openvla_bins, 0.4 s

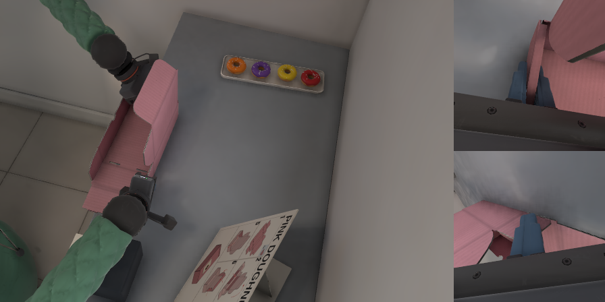R -186 89 1189, 10 -21 97, -24 94 23, 0. L -182 -125 1343, 54 59 60, -26 79 -56, 9. Base. Camera 1889, 8 -55 -83

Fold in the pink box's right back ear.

97 102 143 93 152 124 4 128 128 128 128 128 128 14 128 128 128
